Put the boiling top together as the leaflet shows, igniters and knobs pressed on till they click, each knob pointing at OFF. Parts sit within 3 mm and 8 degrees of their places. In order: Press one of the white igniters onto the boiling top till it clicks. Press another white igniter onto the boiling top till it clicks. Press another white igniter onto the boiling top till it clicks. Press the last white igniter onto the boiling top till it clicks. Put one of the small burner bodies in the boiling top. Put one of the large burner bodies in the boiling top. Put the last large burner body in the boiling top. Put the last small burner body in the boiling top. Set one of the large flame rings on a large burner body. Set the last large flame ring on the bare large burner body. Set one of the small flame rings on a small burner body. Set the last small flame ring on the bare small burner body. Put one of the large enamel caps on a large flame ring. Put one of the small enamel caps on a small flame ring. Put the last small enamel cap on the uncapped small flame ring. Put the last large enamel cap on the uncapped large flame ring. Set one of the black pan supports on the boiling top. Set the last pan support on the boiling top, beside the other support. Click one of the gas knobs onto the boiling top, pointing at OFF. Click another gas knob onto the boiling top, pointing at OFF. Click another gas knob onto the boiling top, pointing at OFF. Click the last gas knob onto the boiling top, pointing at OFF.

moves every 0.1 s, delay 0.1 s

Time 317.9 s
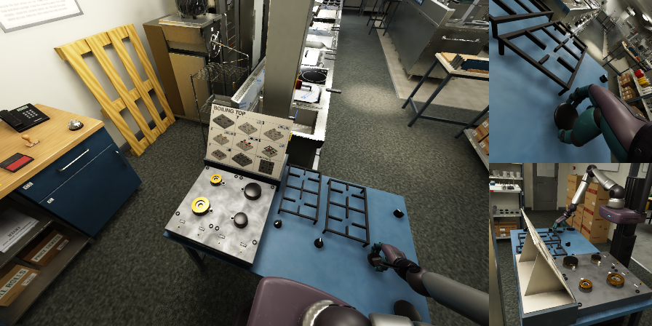C547 R636702304500600500534500594054t515511624i525580625m507580625r490540560l479539555e626575233

R462450519500498500500m499484497r500501497l500501498
R452459524
R447467528500497500500
R443475530500497500500i498485498r500501499l500501498
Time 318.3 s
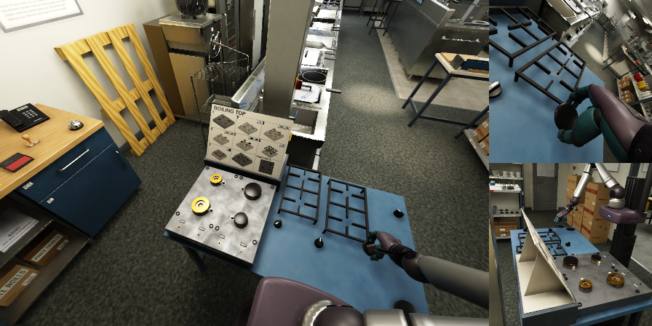C547 R622687312500600500532500595054t515511624i525580625m506580625r490541558l479540553e617558243

R441481531500496500500
R440486531500496500500e474480549
R439489532500496500500r499501499
R439492532500496500500
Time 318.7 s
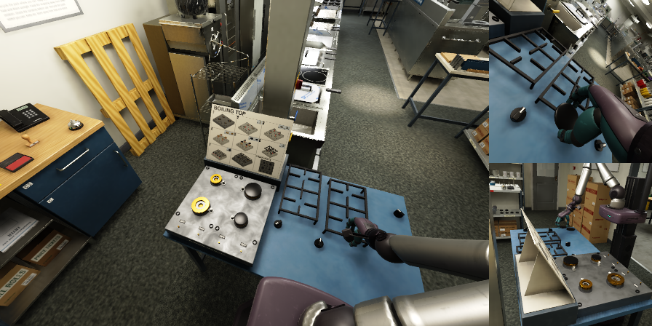C547 R603682322500600500527500596054t515511624i524580625m506580626r490542557l478541551e607550260

R438494532500496500500
R439496532500496500500
R439498531500496500500
R439498531500496500500e465501545
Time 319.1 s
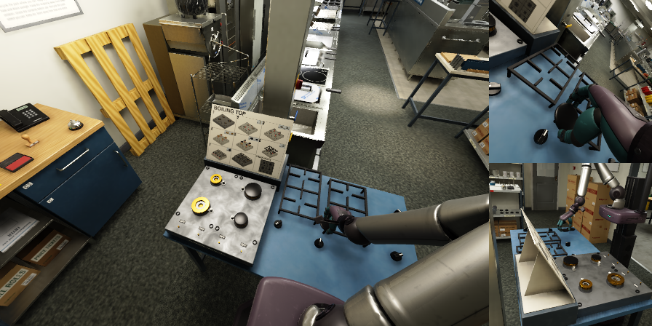C547 R582681333500600500523500597054t515511624i524580625m506580626r490542556l478541551e596547278

R438499532500496500500e463501543
R439499532500496500500e461502540
R439499532500496500500e457503538
R439499532501496500500e455503534
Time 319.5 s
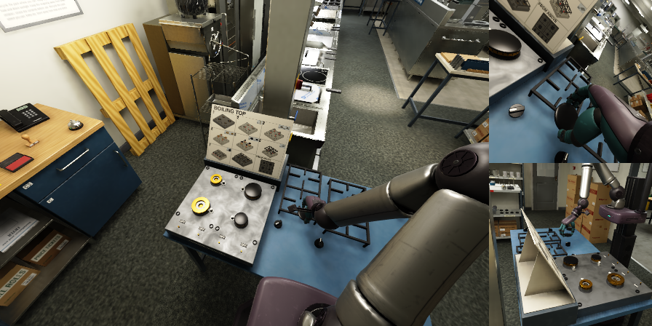C547 R562681344500600500519500598054t515511624i524580625m506580626r490542556l478541551e583548291

R439499532501496500500t501530495i498485498m501484496r500501499e455504530
R439499532501496500500e454505527
R439498531500496500500e455506524
R439499531500496501500e455507522
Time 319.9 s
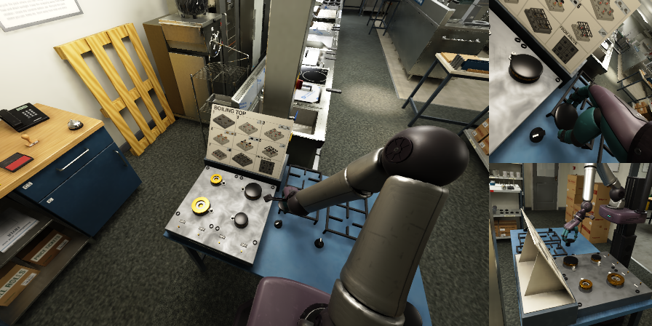C547 R541681355500600500514500599054t515510624i524580625m507580625r490543556l478541551e567549301

R440499531500496501500e456509519
R440499532500496500500e457511517
R440498532500496500500
R439498532501496500500
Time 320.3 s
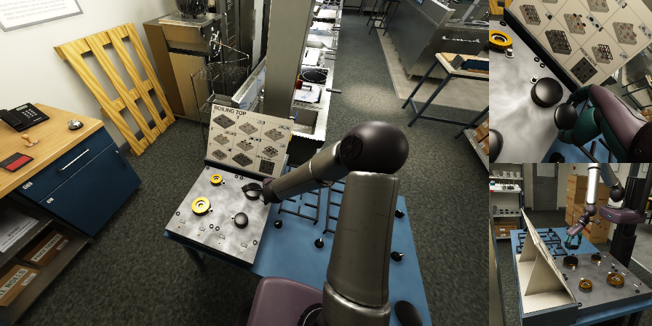C547 R521681366500600499509501600054t515510625i524580625m507580625r490543556l478541551e553553307

R439498531501496500500
R440499531501496500500
R440499531500496500500
R440499532500496501500
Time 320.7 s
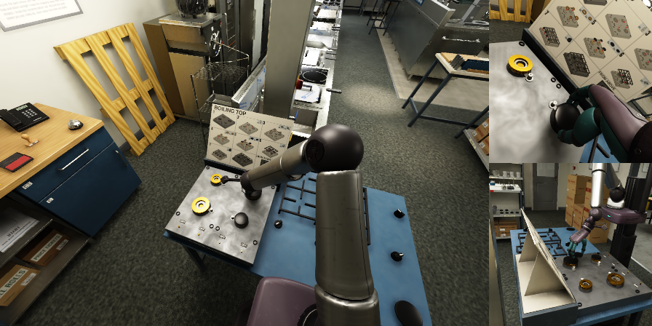C547 R500681377500600500505500600054t515510625i524580625m507580625r490543556l478541551e541559312

R440500532501496501500
R440500532501497500500
R440501531501498500500
R442503530501498500500
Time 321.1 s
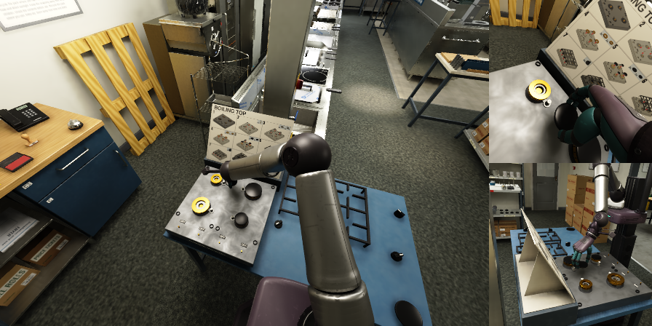C547 R477681389500600500501500600054t515510625i524580625m507580625r490543556l478541551e532570317

R446506528
R460511521
R476515512t502531494
R490512505
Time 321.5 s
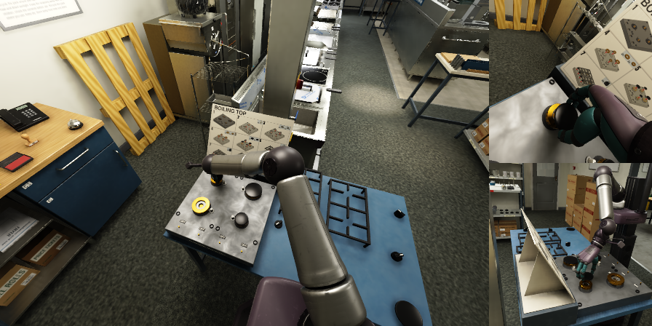C547 R464685396500600500500500600054t515510624i524580625m507580625r490543556l478541551e524583321

hold
hold
hold
hold
hold
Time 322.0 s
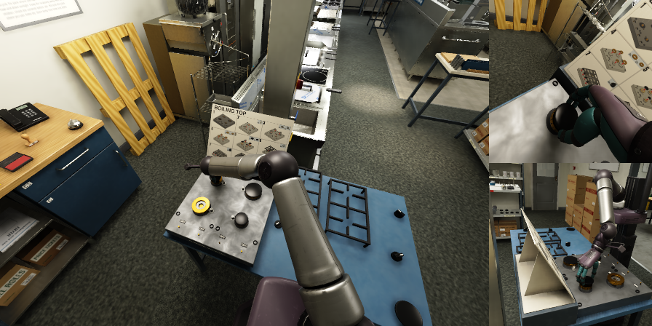C547 R463687397500600500500500600054t515510624i524580625m507580625r490543556l478541551e523585321

hold
R502498498
R502498497
hold
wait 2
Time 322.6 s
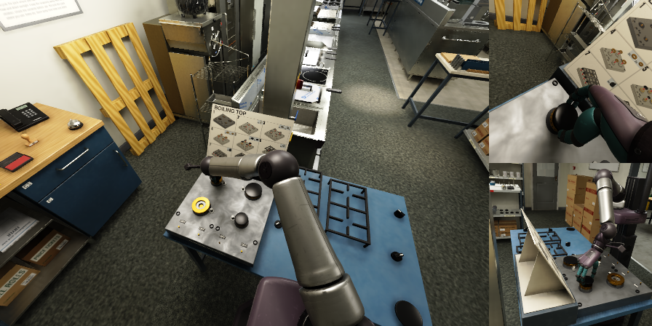C547 R463687396500600500500500600054t515510624i524580625m507580625r490543556l478541551e523584321

R502502499t503531494m499484495
R502505500499500500500
R502506500
hold
hold
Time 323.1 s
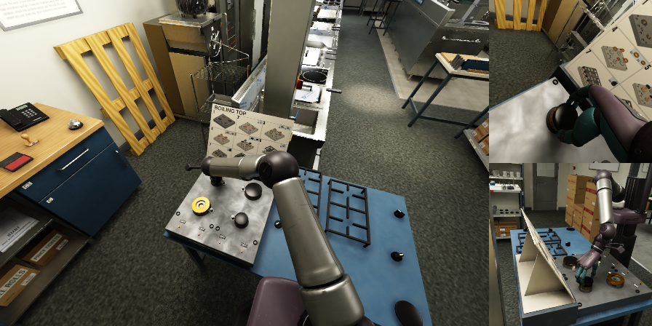C547 R464689397500600499500501600054t516510625i524580625m506579625r490543556l478541551e523586322

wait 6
R501499499
hold
R501502500
R501504499
R501506499
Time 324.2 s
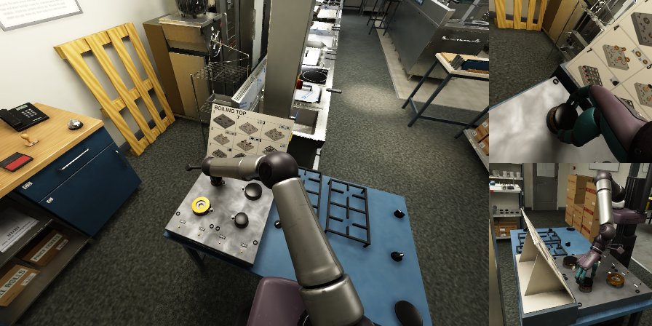C547 R464689397500600499500501600054t516510625i524580625m506579625r490543556l478541551e523587322

R500505498t501531494
R500503499
hold
hold
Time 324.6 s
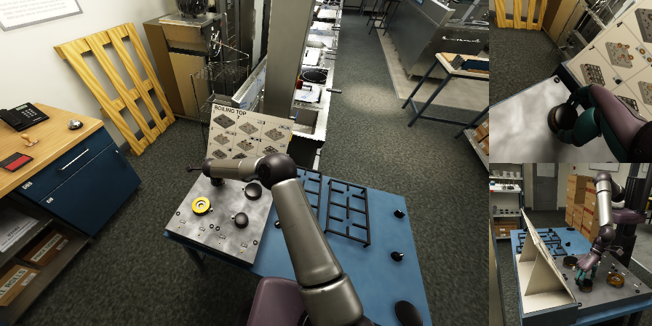C547 R464691397500600500500500600054t516510624i524579625m506579625r490543556l478541551e522588322

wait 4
Rt500516498i499493499m500492498
R501498498t501500500i500499500m500499500
Rt500498500i500502500m500502500
R501497498t500496500i500504500m500504500
R504491496t500492500i500511500m500511500r500499502l500499501
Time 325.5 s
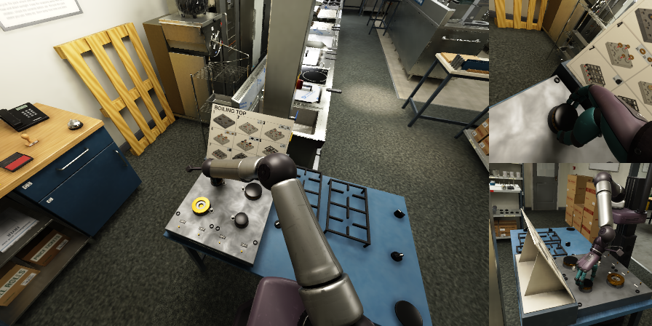C547 R464691397500600499500501600059t516507624i524581625m506581625r490543556l478541551e522588322

R509484492t500481499i500521500m500522500r500497503l500498505
R523482482t499485499i500515500r500498506
R537485472i499507500r500499504
R549490463500501500500i500503499l501500502
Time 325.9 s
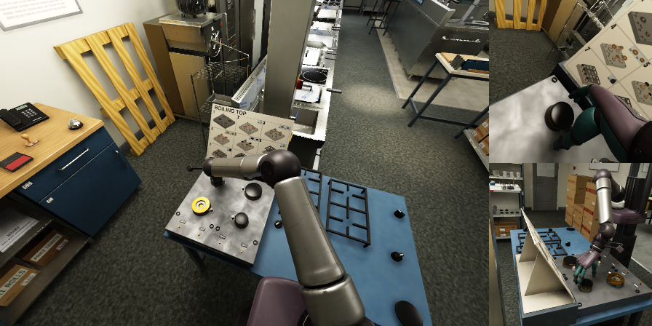C547 R468687394500600500500500600096t515490624i524600626m506602625r490540560l478539555e527579320

R555494459500502500500r500500502l501500502
R556497457500503500500r500500502
R557499456500504500500t500501500i500501500r500500502l500500502
R557499456500504500500r500500502l500500502
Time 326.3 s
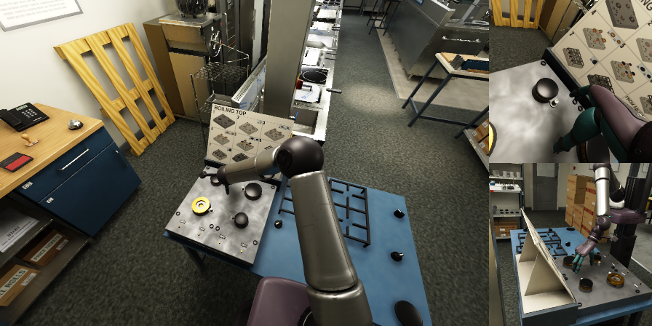C547 R486685381500600500502500600096t515490624i524603625m506603625r490541563l479539557e534565315

R557500456499505500500r500500502
R557500456499505500500r500500502
R556500457499505500500
R556500457500505500500
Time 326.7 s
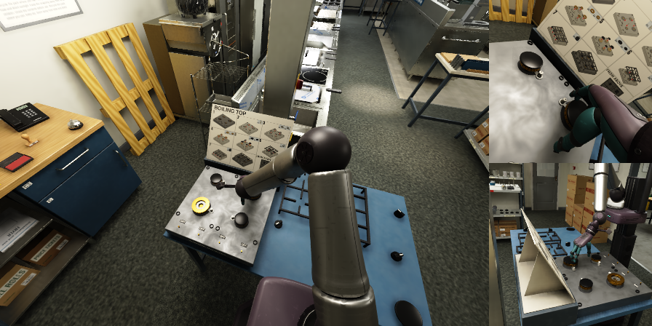C547 R505685367500600500507500600096t515491624i524603625m506603625r490540565l478539559e543557310

R556500457500505500500
R557500456500506499500
R557500456499506500500
R556499457499505500500
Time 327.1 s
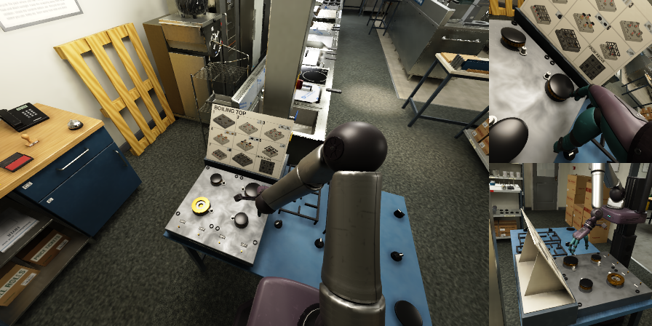C547 R524685353500600501514499599096t515491624i524603625m506603625r490540566l478539559e554552306

R556499457500505500500e541493486
R556499457500505500500e542495485
R556500456500505500500e543497483
R556500457500505500500e543497480
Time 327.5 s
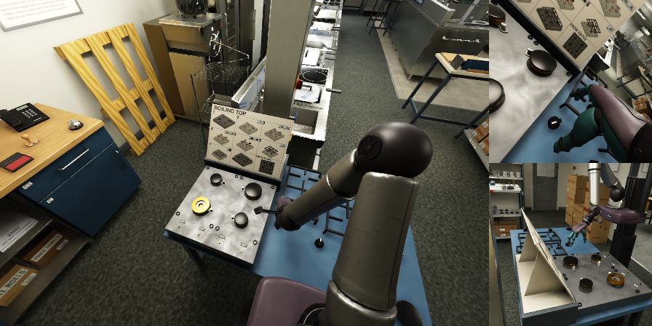C547 R543685339500600500520500598096t515491624i524603625m506603625r490540566l478539559e568550301

R556500457500505500500e544498477
R556500457500506500500e545498473
R556500456499506500500e545499468
R556500456500506500500
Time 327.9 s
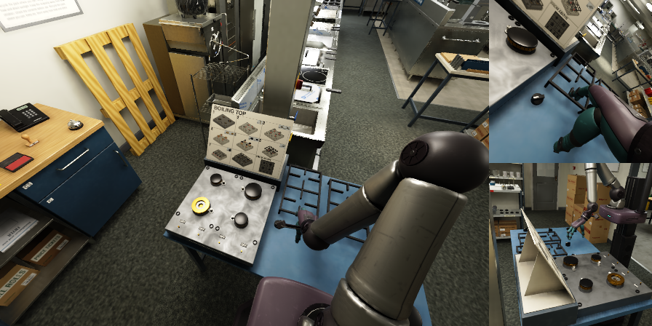C547 R562685325500600500526500597096t515491624i524603625m506603625r490540566l478539559e584549293

R556500457500505500500
R556500457500505500500
R556500457500505500500
R556500457500505500500
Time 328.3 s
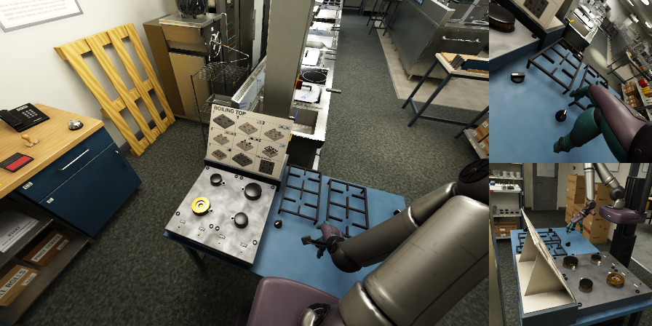C547 R581686311500600500532500595096t515491624i524603625m506603625r490540566l478539559e597549278

R556500457500505500500
R556500457500505500500
R556500456500506499500
R556501457500506499500e512499440
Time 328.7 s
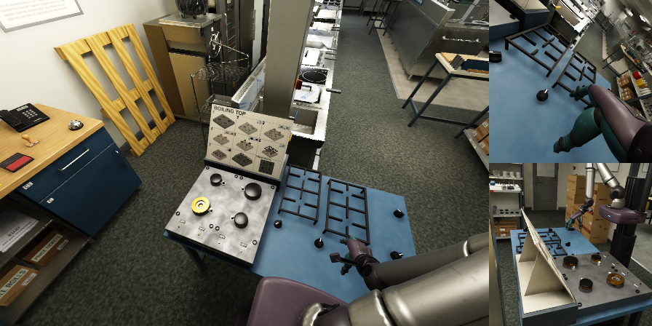C547 R602686295500600501538500592096t515491624i524603625m506603625r490540566l478539559e605548258

R555502457499505500500e509502440
R555504457499505500500
R555505457500505500500
R555508457500505500500
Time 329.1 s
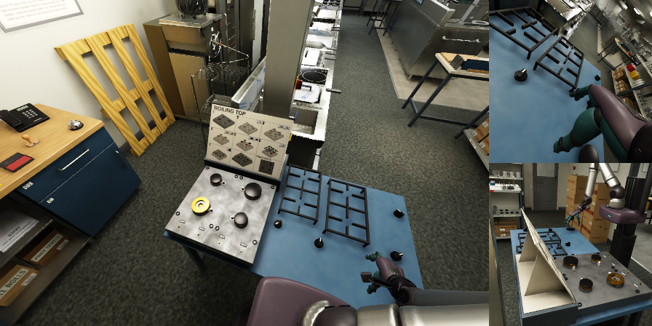C547 R619687283500600500543500590096t515491624i524603625m506603625r490540566l478539559e609549239

R555510458500505500500
R554515459500504500500
R552520460500504499500
R545530465
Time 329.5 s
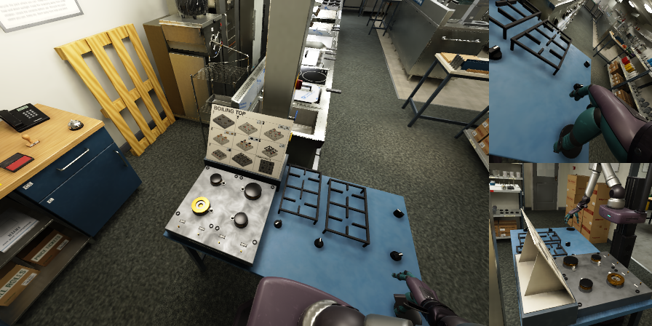C547 R637691269499600500548500588096t515491624i524603625m506603625r490540566l478539559e612556223

R537537471
R524539481e522538487
R512533490e517532490
R503521497e510520493
